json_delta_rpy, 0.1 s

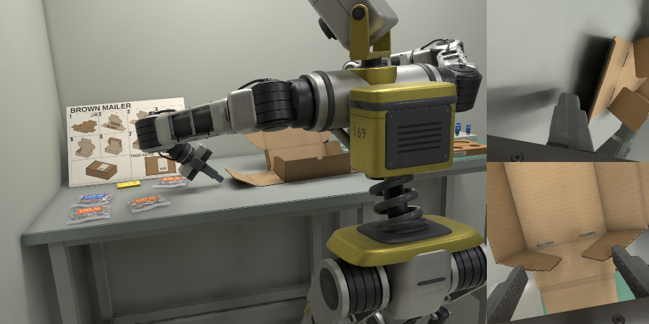R 520 -173 124, 2 21 -98, 100 1 2, 95. L 509 263 26, 2 -75 -67, 1 -67 75, 0. Base. Camera -792 494 386, 95 -23 -23, -25 -97 -7

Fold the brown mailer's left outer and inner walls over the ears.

{"right": {"position": {"x": 0.0, "y": -1.5, "z": -6.0}, "grip": 0.90}}
